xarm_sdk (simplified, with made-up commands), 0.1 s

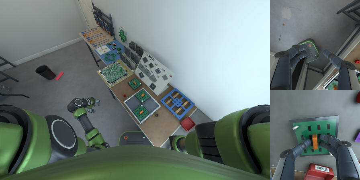R 144 -643 885, 1 0 -100, -84 55 -1, 24, tips 0 -20 146, 12 21 146, -12 21 146. L 363 349 976, 0 0 -100, 86 -51 0, 44, tips 0 31 145, 12 -30 146, -12 -30 146. Base. Head 0 60. Camera 98 -1 1756, 50 0 -87, 0 -100 0
right.set_servo_cartesian([143.9, -643.3, 884.5, -179.7, 0.2, -123.2])
right.set_gripper_position(162)
right.move_thumb(0.0, -19.7, 145.5)
right.move_index(11.5, 21.4, 146.2)
right.move_middle(-11.5, 21.4, 146.2)
left.set_servo_cartesian([362.6, 348.8, 975.8, 180.0, 0.0, 59.5])
left.set_gripper_position(294)
left.move_thumb(0.0, 31.2, 145.3)
left.move_index(11.5, -29.7, 146.4)
left.move_middle(-11.5, -29.5, 146.2)
base.move(0.0, 0.0, 0.0)
head.move(0.0, 60.1)

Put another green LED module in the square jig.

right.set_servo_cartesian([143.6, -643.3, 882.2, -179.6, 0.1, -123.2])
right.set_gripper_position(109)
right.move_thumb(0.0, -14.7, 145.5)
right.move_index(11.5, 17.4, 146.2)
right.move_middle(-11.5, 17.4, 146.2)
left.set_servo_cartesian([362.6, 348.9, 975.7, 180.0, 0.0, 59.5])
left.set_gripper_position(296)
left.move_thumb(0.0, 31.2, 145.2)
left.move_index(11.5, -30.0, 146.2)
left.move_middle(-11.5, -30.3, 146.1)
head.move(-0.1, 60.1)
